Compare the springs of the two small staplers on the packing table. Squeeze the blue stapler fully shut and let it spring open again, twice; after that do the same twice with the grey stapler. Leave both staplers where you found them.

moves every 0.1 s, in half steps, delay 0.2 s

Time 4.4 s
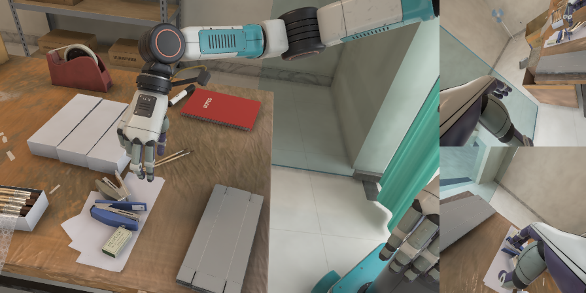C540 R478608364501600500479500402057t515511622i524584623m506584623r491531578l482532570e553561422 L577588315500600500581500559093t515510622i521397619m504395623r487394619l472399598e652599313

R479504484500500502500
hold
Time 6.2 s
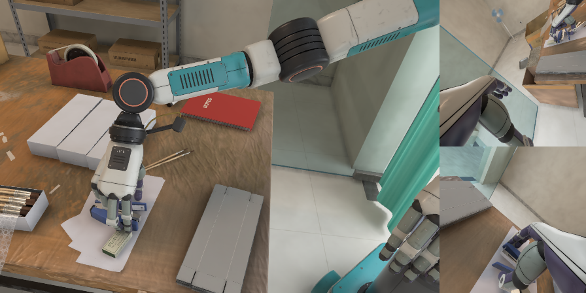C540 R471623348500600500484500401060t515510622i524585623m506585622r491531578l482532570e547559396 L577588314500600500581500559093t515510622i521397619m504395623r487394619l472399598e652599313

Rt500504500i500496500
Ri500494500m500496500
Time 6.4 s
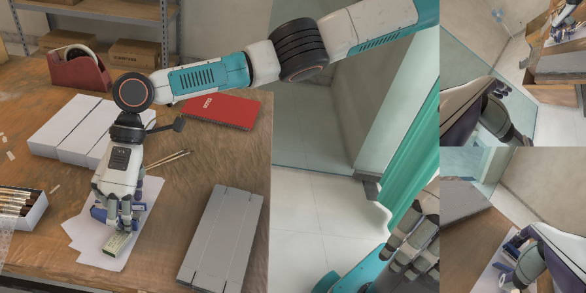C540 R471623348500600500484500401058t515511622i524584623m506584622r491531578l482532570e547559396 L577588314500600500581500559093t515510622i521397619m504395623r487394619l472399598e652599313

Rt500502500i500495500m500496500
Rt500502500i500496500m500496500
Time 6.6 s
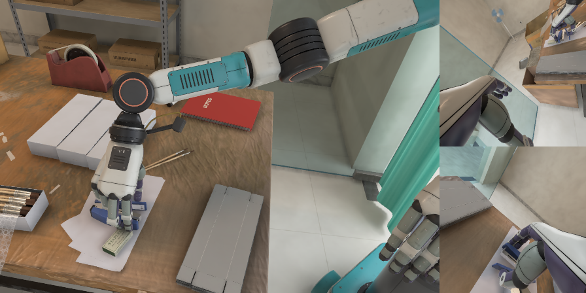C540 R471623348500600500484500401053t515513622i524582623m506581623r491531578l482532570e547559396 L577588314500600500581500559093t515510622i521397619m504395623r487394619l472399598e652599313

Rt500498500i500495500m500496500
Ri500495500m500501500
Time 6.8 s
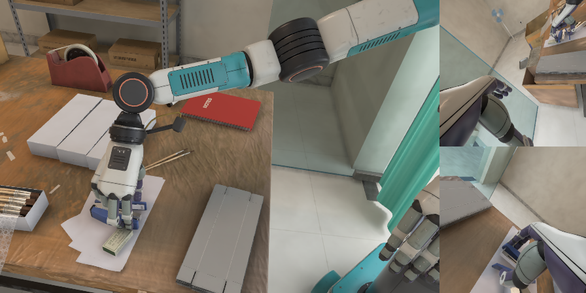C540 R471623348500600500484500401050t515514622i524579623m506579623r491531578l482532570e547559396 L577588314500600500581500559093t515510622i521397619m504395623r487394619l472399598e652599313

Rt500501500i500499500m501500500
Rt501517497i499496499m500495499r500499498l501500499
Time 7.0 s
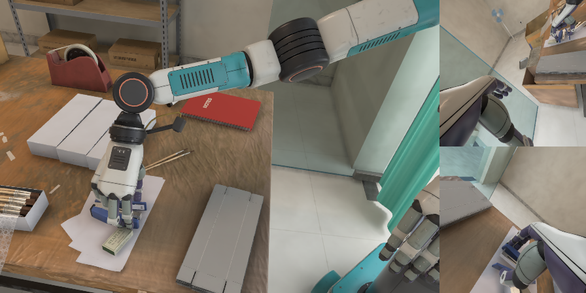C540 R471623348500600500484500401048t515514622i524577623m506578623r491531578l482532570e547559396 L577588314500600500581500559093t515510622i521397619m504395623r487394619l472399598e652599313

Rt502531492i499489498m500486497r500499496l501499496
R502500500498498500500t503537488i498482497m499481495l502499496
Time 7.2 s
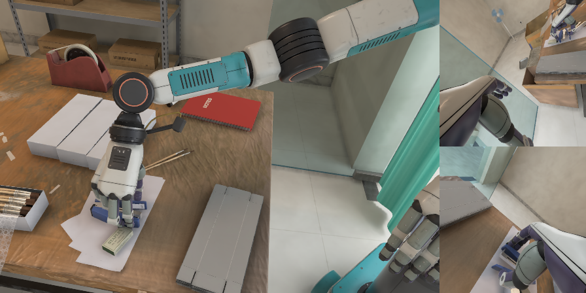C540 R471623348500600500484500401049t515512622i524575623m506578623r491531578l482532570e547559396 L577588314500600500581500559093t515510622i521397619m504395623r487394619l472399598e652599313

R508496501484498503500t502525491i499483497m499483495r500499496l502499496
R516490503468500507500t502525491i498480495m499480493r500499496l502500496
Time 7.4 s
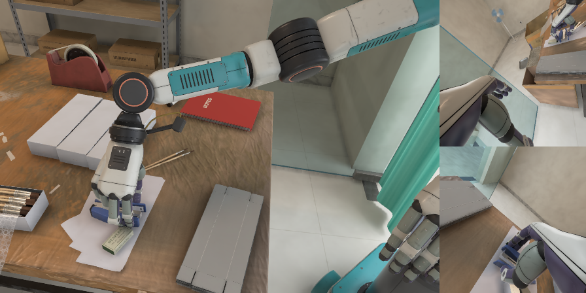C540 R471623348500600500484500401034t516524620i523573622m506574622r491531576l482532569e547559397 L577588314500600500581500559093t515510622i521397619m504395623r487394619l472399598e652599313

R526490502462500507500t502526490i498479495m500479493r500499496l501500496
R534494499462500507500t502529488i498480495m500480493r500499496l501499496
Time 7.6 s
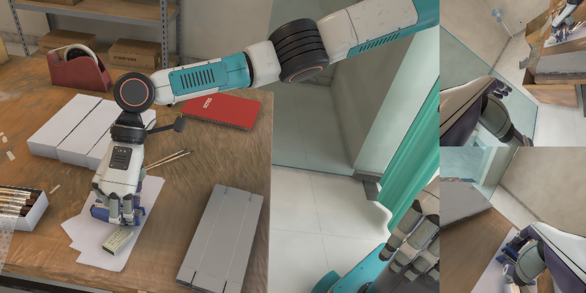C540 R472623348499600495485495401027t516528620i523570622m506572622r492530574l483531566e548561399 L577588314500600500581500559093t515510622i521397619m504395623r487394619l472399598e652599313

R540496497462500507500t502531487m500482494r500499496l501500496
R544498502462500507500
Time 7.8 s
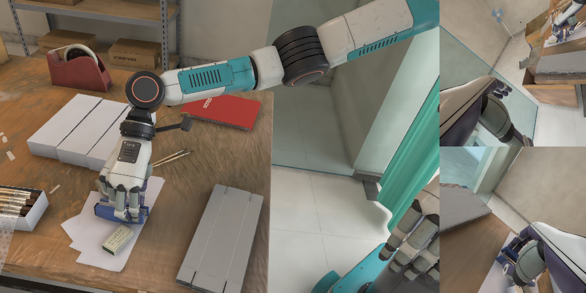C540 R475622348496598481485481403026t516527621i523567622m506569621r492530572l483531563e552566405 L577588315500600500581500559093t515510622i521397619m504395623r487394619l472399598e652599313

R543500508460500507500i498484495r500499496l501500497
R539502511460500507500
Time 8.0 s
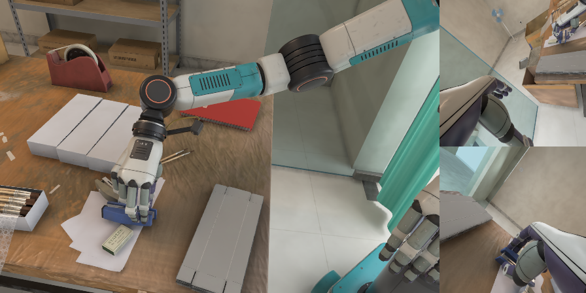C540 R479622347494594468486467407025t516526621i523566622m507568622r492529570l483530561e557572410 L577588314500600500581500559093t515510622i521397619m504395623r487394619l472399598e652599313

R529504512462500507500t503532486r500500496l500500498
R519508514464500507500
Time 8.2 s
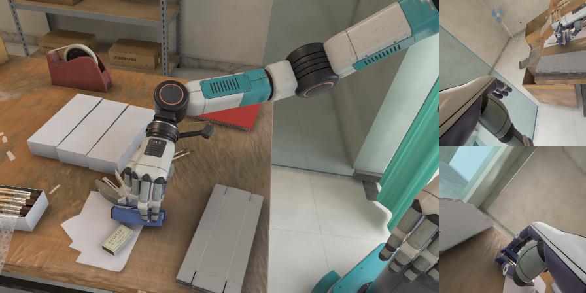C540 R483621348491588454487453412026t516526621i523566622m507568622r492529568l484531559e563577414 L577588315500600500581500559093t515510622i521397619m504395623r487394619l472399598e652599313

R513516511478500506500
R507522507r500500497
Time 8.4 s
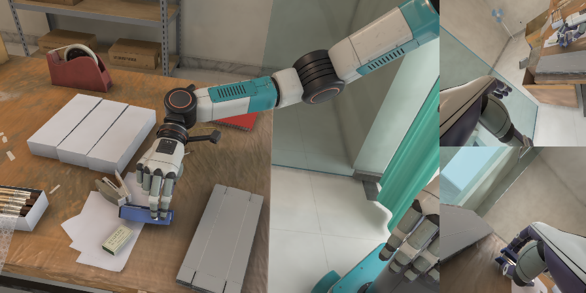C540 R487621349488581442489441420026t516526621i523566622m507568622r492528567l484530558e568581414 L577588315500600500581500559093t515510622i521397619m504395623r487394619l472399598e652599313

R503526508
R503534510t503529487i498483495m498481492
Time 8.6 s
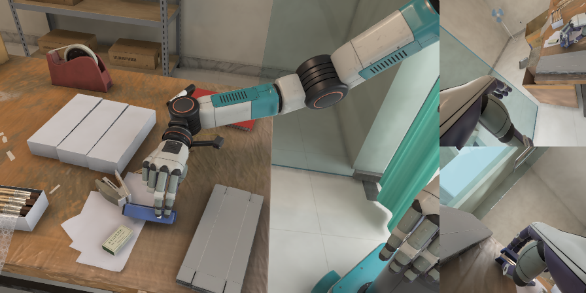C540 R488623350486574434490433426025t515527621i523566622m507568622r492528566l483531557e569583413 L577588315500600500581500559093t515510622i521397619m504395623r487394619l472399598e652599313

R505540510t502525489i498481495m498479491r500501498
R505542510t503524488i498480495m499479492
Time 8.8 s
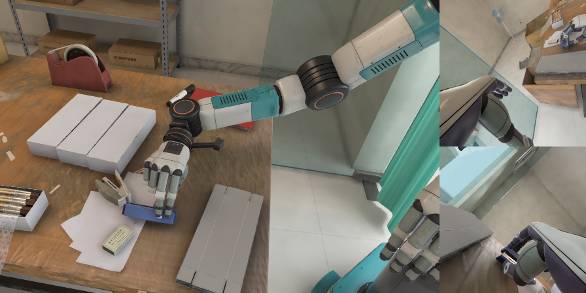C540 R488623350485573434491432427023t516530620i524568622m507570623r492528565l483531557e569583412 L578588314500600500581500559093t515510622i521397619m504395623r487394619l472399598e652599313

R505542510506500496500
R505542508t503519491
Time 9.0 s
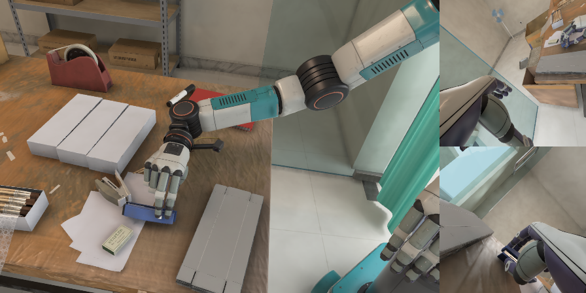C540 R488624351485572433491431428022t515536618i524571623m506574623r492528564l483531557e568583412 L578588314500600500581500559093t515510622i521397619m504395623r487394619l472399598e652599313

R506538505
hold
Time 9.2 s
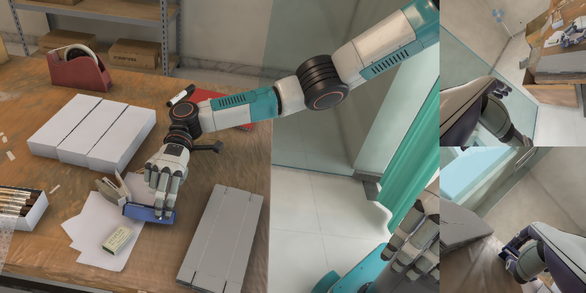C540 R488625351485572432491431428020t516540616i525574623m507577624r492529564l483531556e568582411 L578588314500600500581500559093t515510622i521397619m504395623r487394619l472399598e653599313

hold
R506520501t503514494
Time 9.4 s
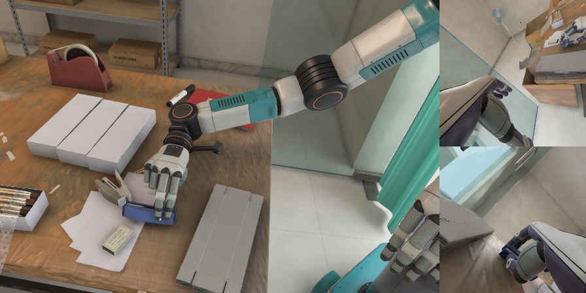C540 R488626351485572432491431429020t516541615i525575623m508578624r492529564l483531556e567582411 L578588314500600500581500559093t515510622i521397619m504395623r487394619l472399598e653599313

R506506496
R503494492
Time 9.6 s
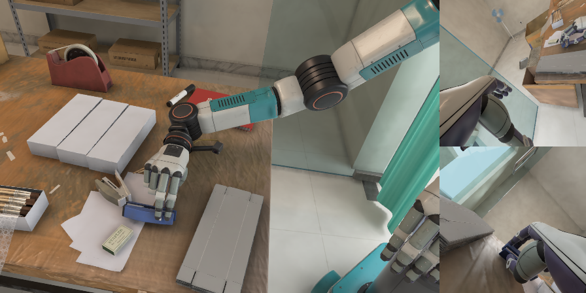C540 R488626351485572432491431429020t516541615i525576623m508578624r492529564l483531556e567582411 L578588314500600500581500559093t515510622i521397619m504395623r487394619l472399598e652599313

R503484488506498498500t503519491i496476494m498475491e503500516
R501484484518498495500t503525488i497480496m498479493e500492520
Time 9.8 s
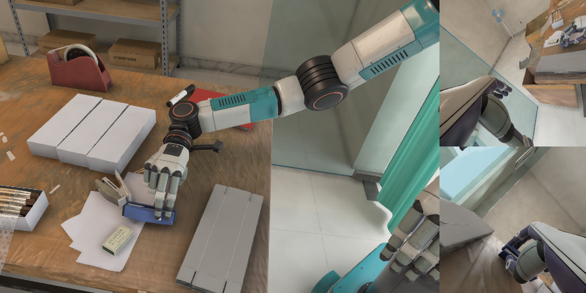C540 R488625351485573433490432428023t516538617i525574623m508577624r492529564l483531556e568583412 L578588314500600500581500559093t515510622i521397619m504395623r487394619l472399598e652599313

R499486484528500494500t504530485i497483496m498483494e494486523
R497490486532500495500
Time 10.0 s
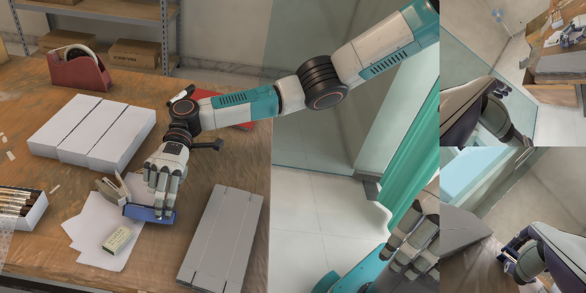C540 R488623350486574434490433426025t516531620i525570623m508572623r492529564l483531556e569583413 L577588314500600500581500559093t515510622i521397619m504395623r487394619l472399598e652599313

R497496488534500493500t503524489i498487497m499487496
R497496486534500493500t501508497i500495499m500496499r500500499
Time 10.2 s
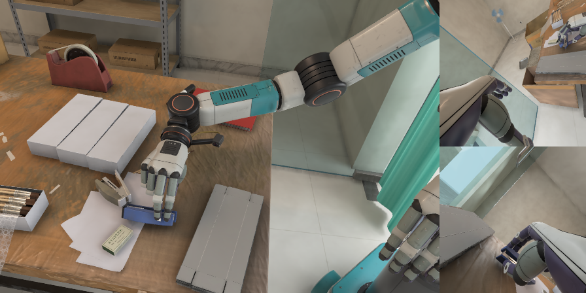C540 R488622348488581442489441420025t516530620i524569623m507572623r492529564l483531556e568582416 L577588315500600500581500559093t515510622i521397619m504395623r487394619l472399598e652599313

R499498488532500493500t500499500i501500500m501500500r500500501
R499500488532500493500m501500500r499500500
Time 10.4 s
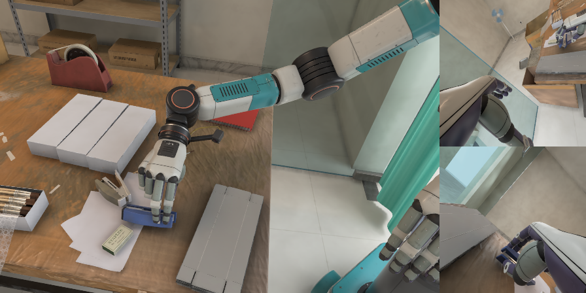C540 R488622348490586451488450414025t516530620i524570623m506572623r492529564l483531556e566579417 L577588315500600500581500559093t515510622i521397619m504395623r487394619l472399598e652599313

R499502488534500493500t500501500i500499500r500500499
R497502488534500493500i499500500m500500499r500500499
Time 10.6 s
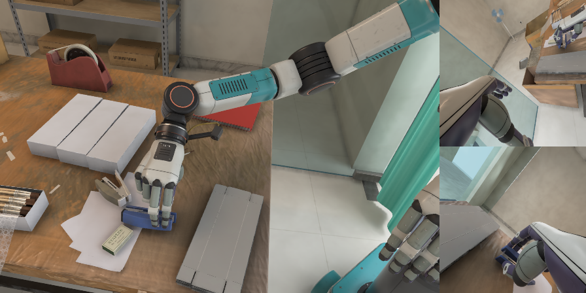C540 R487622346493593465486464408030t516527620i524572623m506573623r493529564l483531556e564577418 L577588314500600500581500559093t515510622i521397619m504395623r487394619l472399598e652599313

R497504488530500494500t500501499i499501499m500501499
R500502494518500497500t500496499i499505499m500505499r500500503l500500502
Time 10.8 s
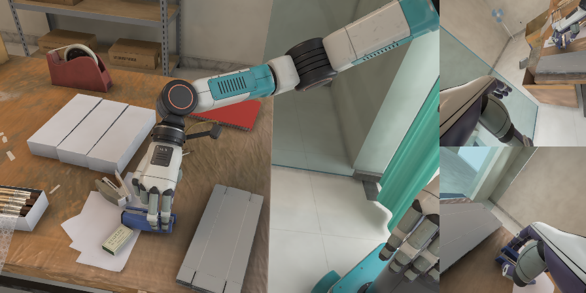C540 R487623345496597477485477404032t516526621i525572623m507574624r492529565l483531557e561574417 L577588314500600500581500559093t515510622i521397619m504395623r487394619l472399598e652599313

Rt499491500i499508499m499509499r499501507l500500505
Rt499486501i499511500m499512500r499501506l499501510
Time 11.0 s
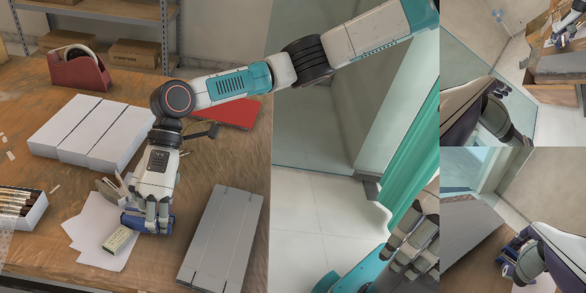C540 R487623345498599486485486402034t516525621i524573623m507575623r493529564l483531557e558572414 L577588314500600500581500559093t515510622i521397619m504395623r487394619l472399598e652599313

R500500500500500500500t499484501i499512500m499513499l499501507
Rt500487500i499509499m500505500r500501503
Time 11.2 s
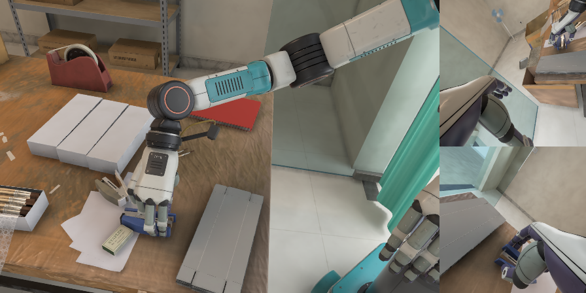C540 R487624344499600491485491402043t516520620i524578623m507580623r492529567l483531559e557571414 L577588314500600500581500559093t515510622i521397619m504395623r487394619l472399598e652599313

Rt500497500i500501500m500499500r500501503l500501502
Rt500503500i501497500m500495500l501501502
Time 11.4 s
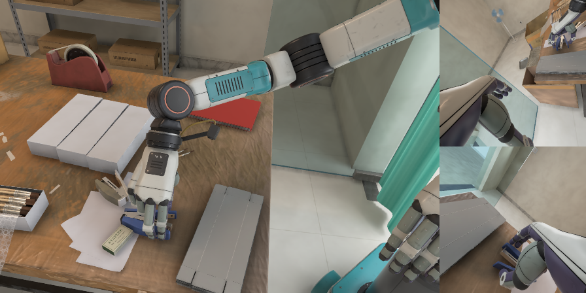C540 R487624345499600491485491402060t515511621i523586623m506588623r492530571l482531564e557571413 L577588314500600500581500559093t515510622i521397619m504395623r487394619l472399598e652599313

Rt500505501i501496501m500496501r499501503l500501502
Rr499501503l500501502
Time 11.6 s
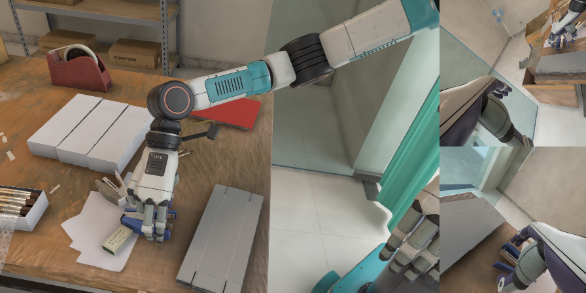C540 R487624344499600491485491402069t515505621i523589622m506589622r492530573l482531565e557571413 L577588314500600500581500559093t515510622i521397619m504395623r487394619l472399598e652599313

Rl500501502
R502498500502500500500r500500502
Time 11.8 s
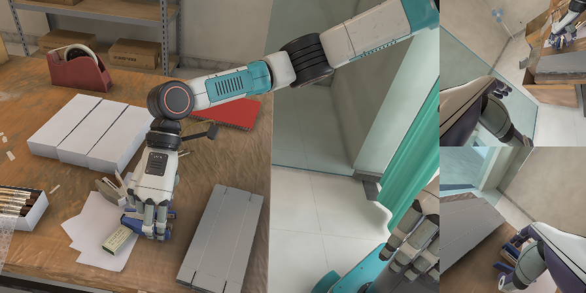C540 R487624344499600491485491402063t515508622i524586623m506586622r492531575l482532566e557571413 L577588314500600500581500559093t515510622i521397619m504395623r487394619l472399598e652599313

R500498498510500499500
R498496494516500499500l500500501
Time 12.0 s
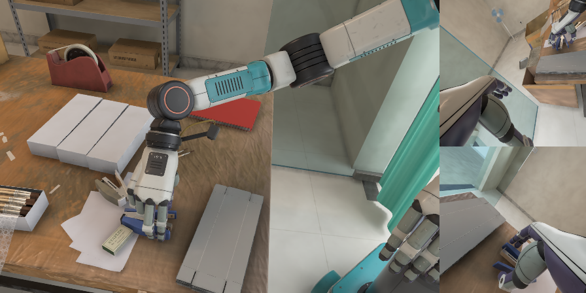C540 R487624344499600491485491402061t515510622i524586623m506585623r491531577l482533568e557571413 L577588314500600500581500559093t515510622i521397619m504395623r487394619l472399598e652599313

R500498494512500497500l500500503
hold
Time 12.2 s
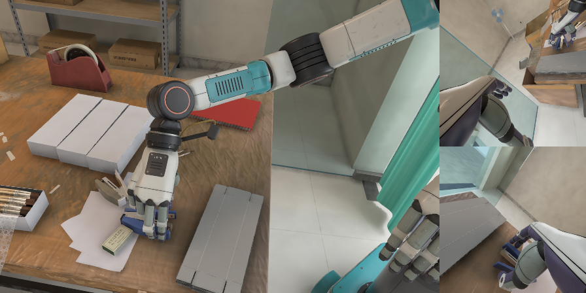C540 R487624344499600494485494401060t515510622i524586623m506585623r491531578l482533568e557570413 L577588315500600500581500559093t515510622i521397619m504395623r487394619l472399598e652599313

Rl500500501
Rt500502500m500498500l501500501
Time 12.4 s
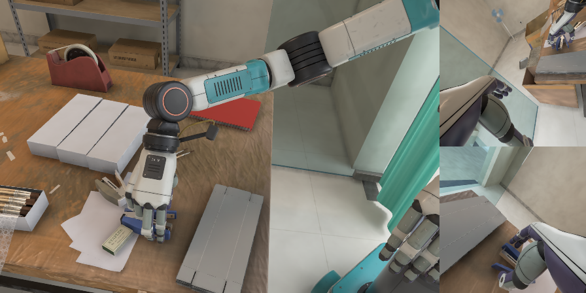C540 R487623344500600500485500401060t515510622i524586623m506585623r491531578l482533569e555569411 L577588314500600500581500559093t515510622i521397619m504395623r487394619l472399598e652599313

R500498500t500505500i500497500m500495500
Rm500495500
Rm500494500
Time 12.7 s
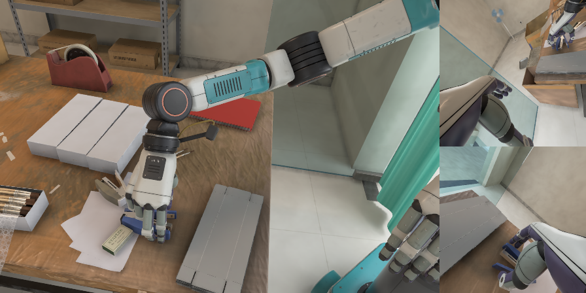C540 R487623344500600500485500401060t515510622i524586623m506585623r491531578l482533570e555569411 L577588314500600500581500559093t515510622i521397619m504395623r487394619l472399598e652599313

Ri500498500m500494500
Rt500500499i500498500m500499500
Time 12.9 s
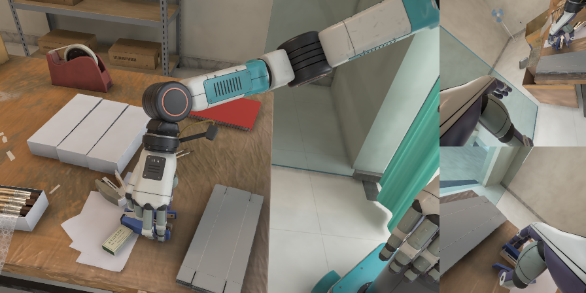C540 R487623344500600500485500401054t515513622i524583623m506581623r491531578l482532570e555569411 L577588314500600500581500559093t515510622i521397619m504395623r487394619l472399598e652599313

Rt500497500i500498500
Ri500498500
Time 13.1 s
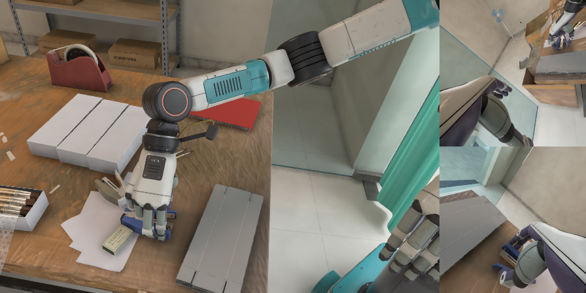C540 R487623344500600500485500401051t515514622i524582623m506579623r491531578l482532570e555569411 L577588314500600500581500559093t515510622i521397619m504395623r487394619l472399598e652599313

Ri500498500m500500499
Ri500498500
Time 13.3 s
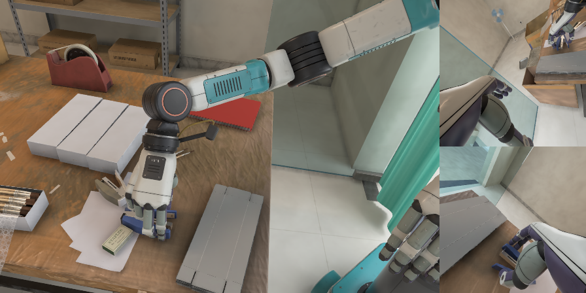C540 R487623344500600500485500401052t515513622i524581623m506579624r491531578l482532570e555569411 L577588314500600500581500559093t515510622i521397619m504395623r487394619l472399598e652599313

Ri500498500
Ri500498500
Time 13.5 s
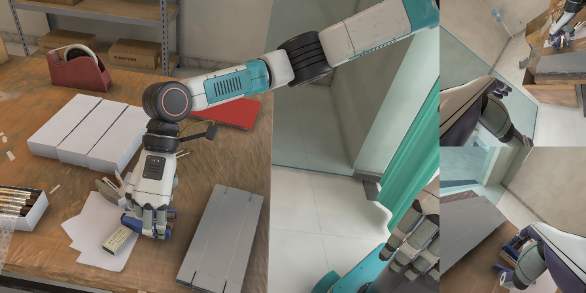C540 R487623344500600500485500401053t515512622i524580623m506579623r491531578l482532570e555569411 L577588314500600500581500559093t515510622i521397619m504395623r487394619l472399598e652599313

Ri500498500
Ri500497500
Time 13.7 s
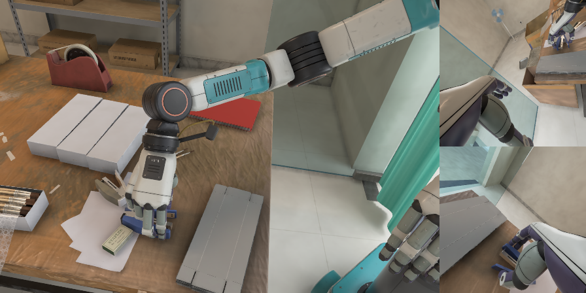C540 R487623344500600500485500401053t515511622i524579623m506579623r491531578l482532570e555569411 L577588314500600500581500559093t515510622i521397619m504395623r487394619l472399598e652599313

Ri500494500
Ri500493500
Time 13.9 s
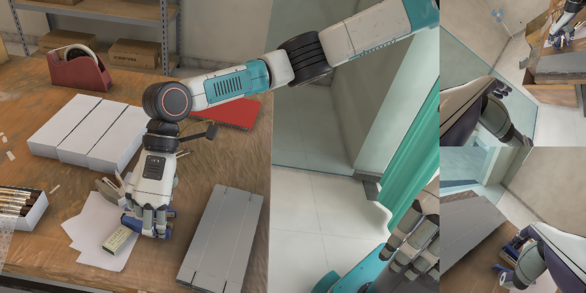C540 R487623344500600500485500401052t515511622i524578623m506579623r491531578l482532570e555569411 L577588314500600500581500559093t515510622i521397619m504395623r487394619l472399598e652599313

Rt501509499m500497500
Rt502524495i499490498m500490498r500499496l501499497
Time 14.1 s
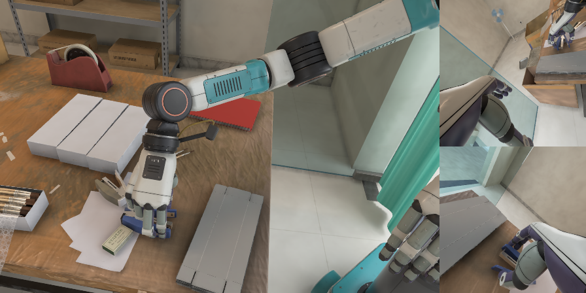C540 R487623344500600500485500401052t515511622i524576623m506579623r491531578l482532570e555569411 L577588314500600500581500559093t515510622i521397619m504395623r487394619l472399598e652599313

Rt503537489i498485496m500483495l501499496
Rt503533488i498482495m499484495r500499496l502499496
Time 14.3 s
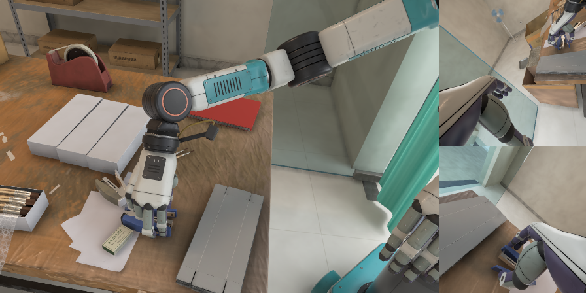C540 R487623344500600500485500401049t515512622i524573623m506579623r491531578l482532570e555569411 L577588314500600500581500559093t515510622i521397619m504395623r487394619l472399598e652599313

R500498502498500502500t502528490i498478494m499483495r500499496l502499496
R502496506484500503500i498478494r500499496l502500496
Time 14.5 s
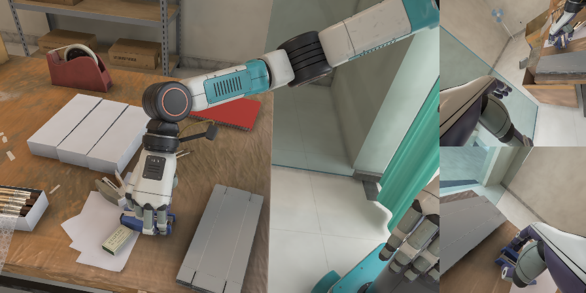C540 R487623344500600500485500401030t516525620i523569623m506572621r491531576l482532568e555569411 L577588314500600500581500559093t515510622i521397619m504395623r487394619l472399598e652599313

R505494510470500506500t502527490i497478494m500483495r500499496l501499496
R505494514464500507500t503530488r500499496l501499496
